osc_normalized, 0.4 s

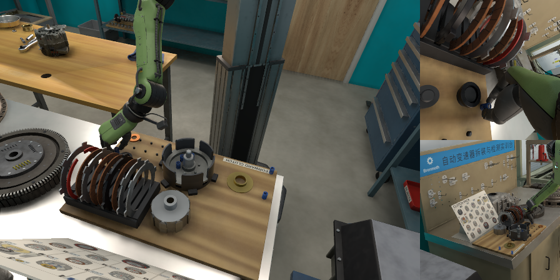R 111 -587 40, -33 -7 -94, 22 -98 0, 4, tips 15 33 124, 15 60 126, 7 43 74, -10 41 66. Base. Camera 750 -599 617, -67 34 -66, 40 91 7

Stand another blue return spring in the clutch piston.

[0.000, -0.003, 0.062, -0.007, 0.011, 0.069, 1.00, 0.010, 0.047, -0.018, 0.014, -0.048, -0.019, 0.001, 0.000, -0.017, 0.000, 0.000, -0.014, 0.000, 0.000, 0.000]
